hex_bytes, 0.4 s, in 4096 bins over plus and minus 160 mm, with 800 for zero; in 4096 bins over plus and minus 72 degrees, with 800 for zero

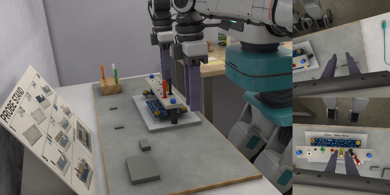R 44 314 1026, 0 100 0, 11 0 -99, 25. L 95 296 719, 0 100 0, 11 0 -99, 34. Base. Camera 461, -3 35 94, 100 9 0

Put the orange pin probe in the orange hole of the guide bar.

8008016F6800800800CD7800800800800800800BB9800800800
